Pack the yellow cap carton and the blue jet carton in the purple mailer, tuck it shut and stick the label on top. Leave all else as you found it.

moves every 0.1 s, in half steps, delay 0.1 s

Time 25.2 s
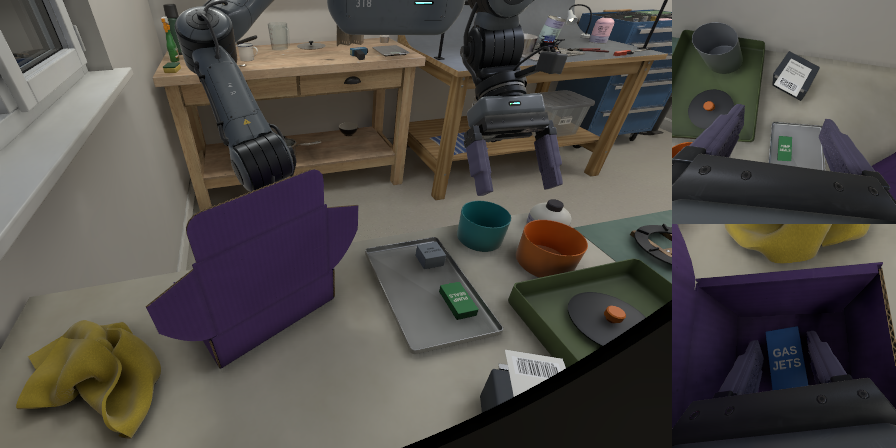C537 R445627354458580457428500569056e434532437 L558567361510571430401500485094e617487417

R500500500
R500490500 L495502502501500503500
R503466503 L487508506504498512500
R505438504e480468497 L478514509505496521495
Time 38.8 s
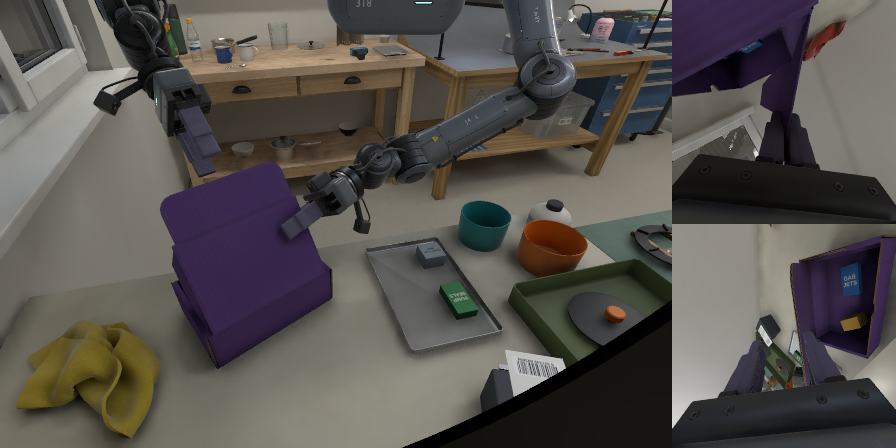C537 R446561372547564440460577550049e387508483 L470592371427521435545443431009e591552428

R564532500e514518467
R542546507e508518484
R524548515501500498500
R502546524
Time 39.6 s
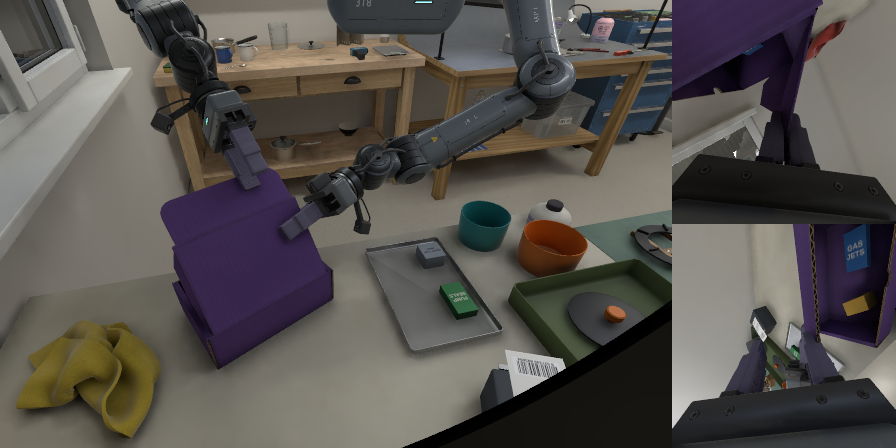C537 R461571377548563439460578549047e388512482 L470593371427521435544441432009e591551428

R504556499
R503534499
R499518504
R499510504
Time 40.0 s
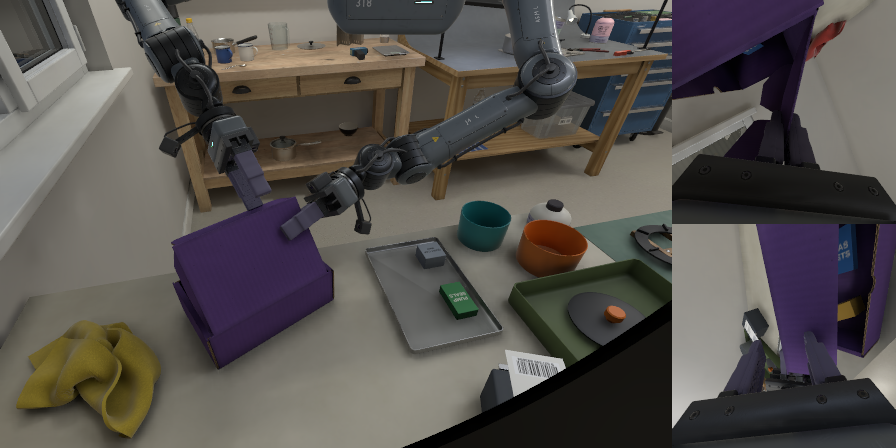C537 R461581377547564439460577550050e389516481 L470593371427521435544442432009e591551428

hold
hold
hold
R499500502 L500498500501498503540
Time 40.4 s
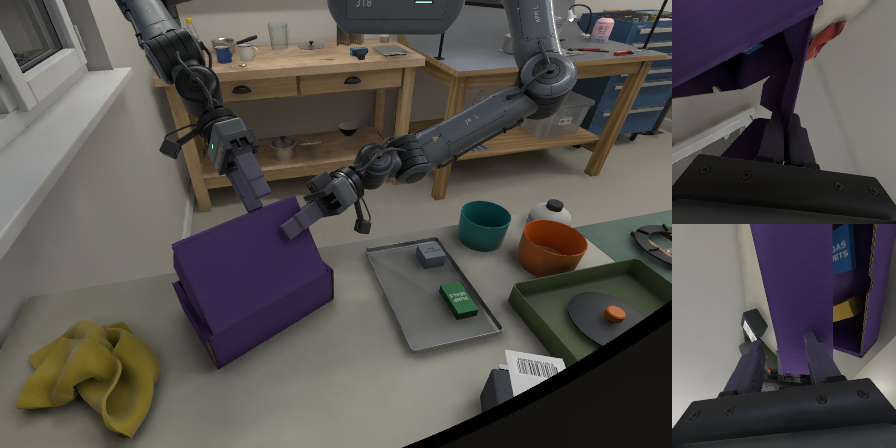C537 R461582378547564439460577550050e389516481 L470593371427521435544442432009e591551428

R499494504 L500498500501498503540
R496488505 L498498499502500501540
R496486505 L497500501500500500540
R498488506 L495504509500500500540
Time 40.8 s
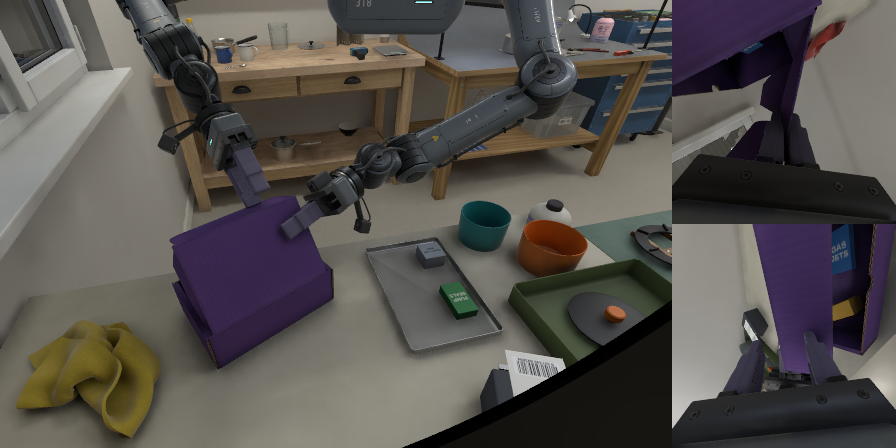C537 R460579378547564440460577550050e389515482 L470592371427521435545443431009e591551428

R499492504 L494510517503502499540
R499496502 L492512521503502499540
L492512521501502498540
L492510523504508495540
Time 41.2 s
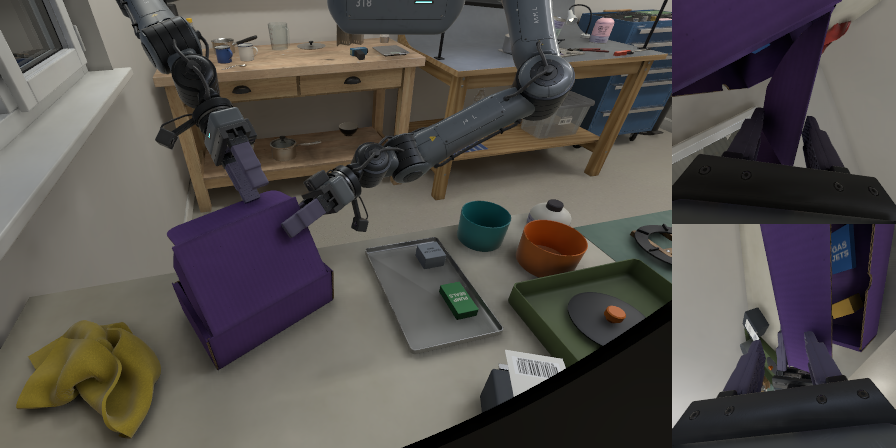C537 R460578379547564440460576550050e388514483 L468594374427522436544443430049e591552429

L497508520507514492540
L508506514509522488532
L514504509512528485500
L519502507515532482500
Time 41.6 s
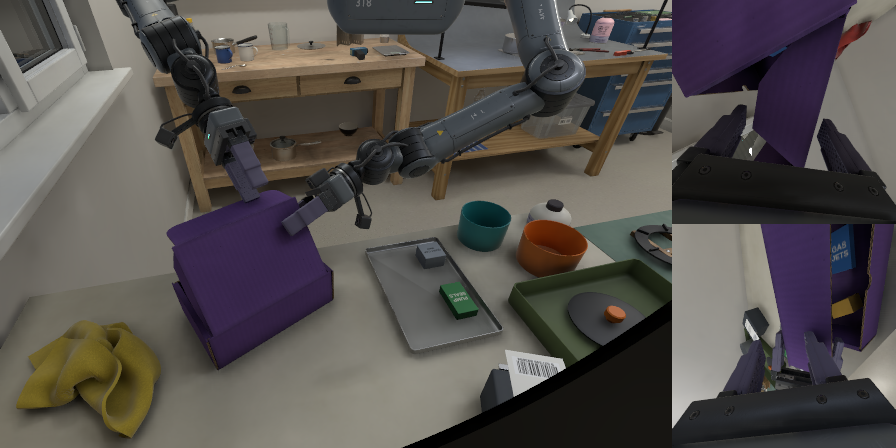C537 R460578379547565440460576550051e388514483 L468595378421530447530444423089e594550427

L518502509515532482500e524446468
L521506501513532483500e513446471
L524508492513532481500
L527510484513532481500
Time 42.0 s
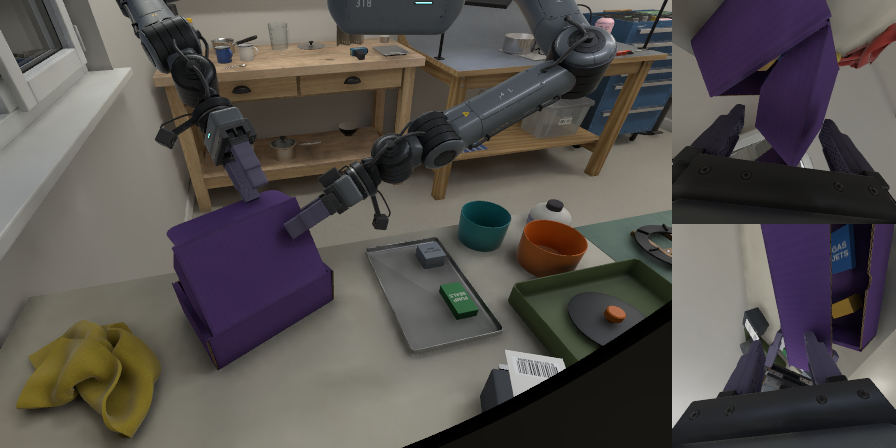C537 R460578379547565440460576550051e388514483 L473596379416545470504450413093e599539421

L528512482514532484500
L532522478514528484500
L537532469512524485500
L538548461508518490500
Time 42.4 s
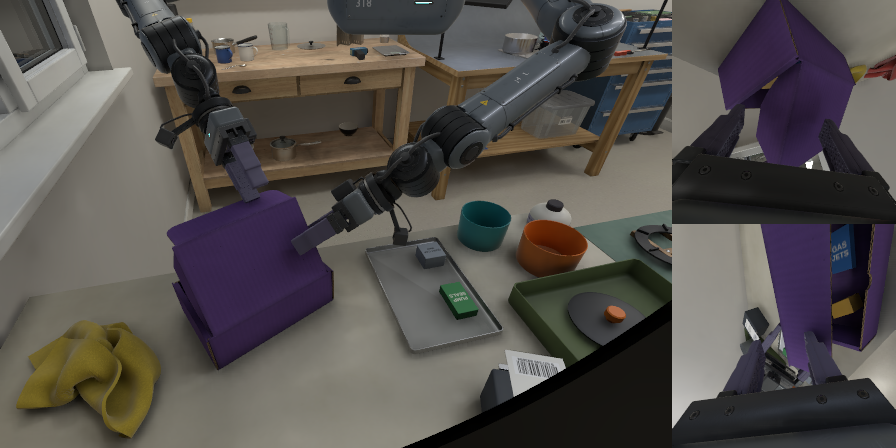C537 R460578379547565440460576550050e388514483 L479600374418557494479460411093e596530417

L537562456505510493500
L534568459501506496500
L527566467501504498500
L510556491
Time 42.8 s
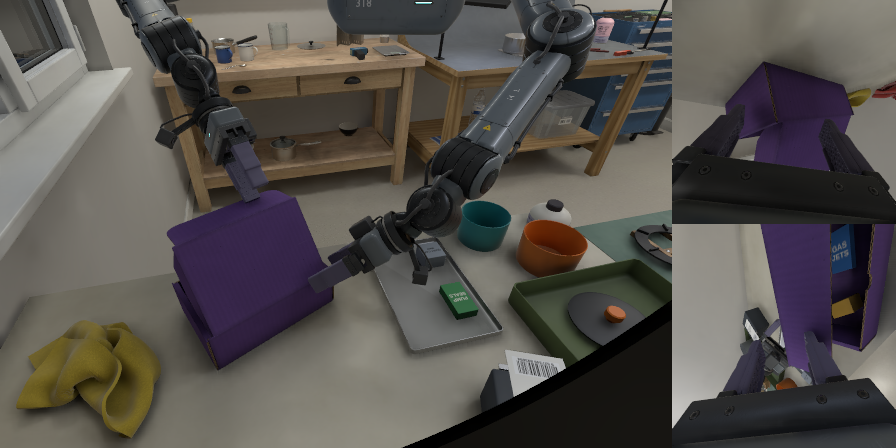C537 R460578379547564440460576550050e388514483 L487613365421561502470464412093e586532417

L491540514
L484522522
L484508520
L491500512
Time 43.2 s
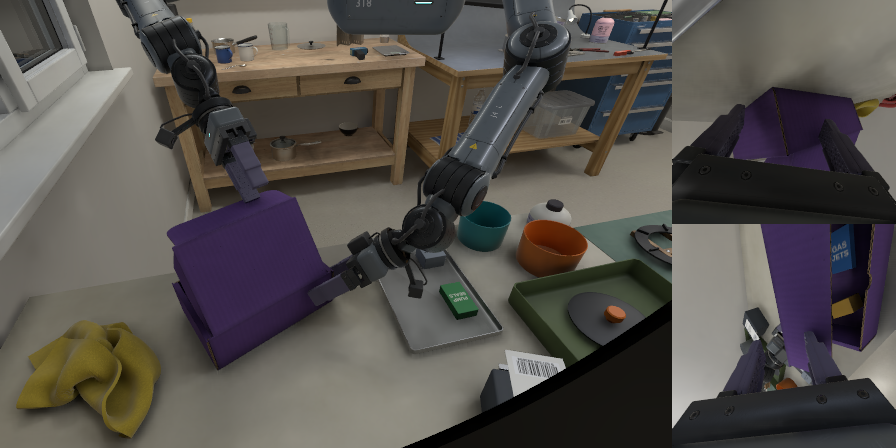C537 R460578379547564440460576550050e388514483 L485621368421561503470465412093e580537420

hold
hold
L497500503
R500504500
R497518501
